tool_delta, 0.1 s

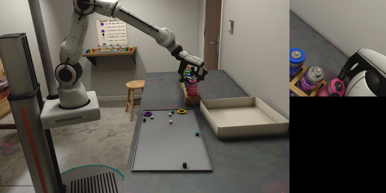R 238 397 1195, 4 100 0, 100 -4 0, 22, tips 24 37 154, 24 96 156, 9 64 89, -14 61 79, -31 59 72. Base. Camera 517, -2 36 93, 100 6 0

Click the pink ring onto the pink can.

R500500497500500500503t500498500i500502500m500500500r500500500l501500501 B500500500
